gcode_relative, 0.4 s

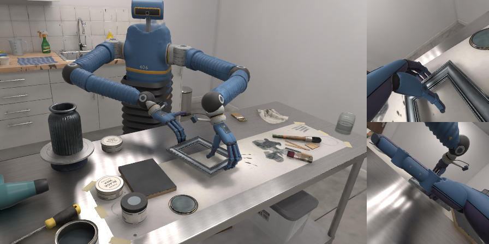R 757 378 26, 14 40 -91, 55 73 41, 72, tips 143 16 43, 23 103 144, 6 102 142, -11 105 138. L 930 592 54, 5 -11 -99, -55 -84 6, 80, tips 15 6 142, 23 -88 142, 6 -89 142, -10 -89 137. Camera 1889 614 647, -90 -16 -42, -20 98 6

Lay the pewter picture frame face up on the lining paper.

T1 G91 G1 X-37.5 Y81.2 Z5.9 A0.1 B0.0 C-4.5 S80.1
T2 G91 G1 X-20.3 Y65.9 Z5.2 A-0.2 B-0.2 C-4.7 S65.2
T2 M100 (index) -0.4 -0.9 0.7
T2 M100 (ring) 0.0 -1.1 -0.2
